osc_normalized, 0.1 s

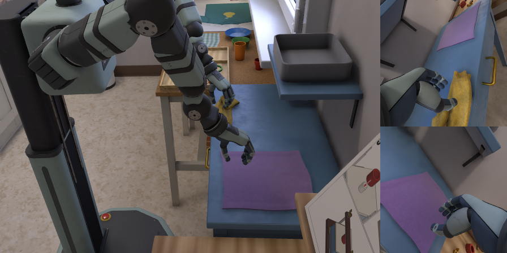R 480 -201 895, 1 -1 -100, 100 5 1, 30, tips 12 18 104, 18 61 105, 3 61 106, -11 61 102. L 453 175 844, 0 0 -100, -81 58 0, 35, tips 13 -15 104, 18 -63 105, 3 -63 105, -11 -64 102. Base. Camera 408 -991 1537, -5 83 -56, 100 2 -6

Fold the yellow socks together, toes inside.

[0.000, 0.000, 0.000, 0.000, 0.000, 0.000, 0.25, 0.000, 0.000, 0.000, 0.000, 0.000, 0.000, 0.000, 0.000, 0.000, 0.000, 0.000, 0.000, 0.000, -0.038, -0.007, 0.000, -0.001, -0.165, 0.12, 0.000, 0.000, 0.000, 0.000, 0.000, 0.000, 0.000, 0.000, 0.000, 0.000, 0.000, 0.000, 0.000, 0.000, 0.000]
